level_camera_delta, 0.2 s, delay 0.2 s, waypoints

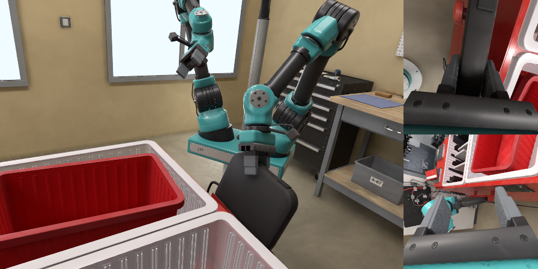R -31 161 983, -22 39 -89, -60 67 44, 70. L 178 369 669, 2 87 -49, -79 -29 -54, 34. Camera 618, 3 38 92, 100 -8 0

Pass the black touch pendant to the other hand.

R563500483510464551500 L519410510503509509466
